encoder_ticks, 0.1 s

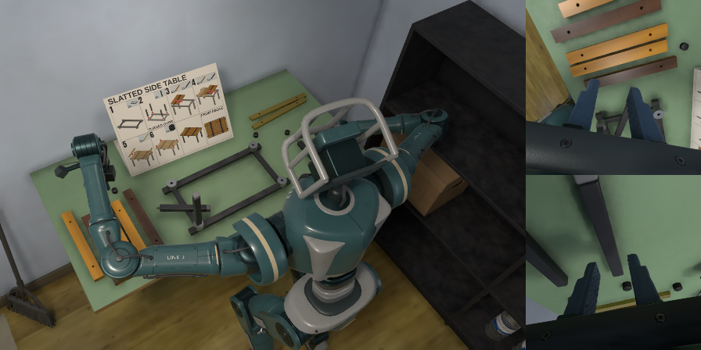R joints 73 78 -95 130 -129 62 -117, 401 -299 65, 42 1 -91, 0 100 1, 33. L joints 101 68 -83 82 -88 109 75, 459 456 274, -1 0 -100, 87 -50 -1, 33. Torso joints 363. Base. Camera -361 558 1416, 45 -37 -81, -55 -83 7
2884,2933,962,3532,576,2757,716,33,3202,2823,1108,2983,1049,3286,2902,33,363,0,0,2048

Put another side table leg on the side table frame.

2878,2929,960,3524,570,2750,717,33,3202,2823,1108,2982,1049,3286,2902,33,363,0,0,2048
